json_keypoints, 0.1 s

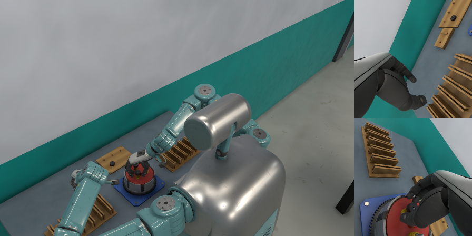R 410 64 124, 0 0 -100, 76 65 0, 31, tips 15 24 125, 24 69 126, 6 69 125. L 429 333 203, 7 26 -96, -97 25 0, 21, tips 15 -22 125, 15 -72 126, 6 -43 74. Base. Camera -261 653 1142, 50 -61 -62, -72 -69 9
{"right": {"points": [409.9, 63.7, 244.5, 390.5, 47.2, 124.5, 429.0, 80.0, 124.4], "thumb": [14.9, 23.9, 124.8], "index": [24.2, 69.5, 125.7], "middle": [6.1, 69.3, 125.1]}, "left": {"points": [420.1, 302.2, 318.8, 409.0, 338.0, 203.1, 448.4, 327.7, 203.3], "thumb": [15.2, -22.0, 124.6], "index": [15.3, -72.0, 125.8], "middle": [6.0, -43.3, 74.1]}, "base": [0.0, 0.0, 0.000]}

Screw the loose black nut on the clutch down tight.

{"right": {"points": [393.4, 63.1, 244.5, 373.8, 46.4, 124.5, 412.6, 79.5, 124.4], "thumb": [15.0, 23.4, 124.8], "index": [24.2, 69.5, 125.6], "middle": [6.1, 69.4, 125.1]}, "left": {"points": [420.0, 302.4, 318.7, 409.0, 338.2, 202.9, 448.3, 328.0, 203.1], "thumb": [15.3, -21.7, 124.6], "index": [15.2, -71.7, 125.8], "middle": [5.8, -43.7, 73.8]}}
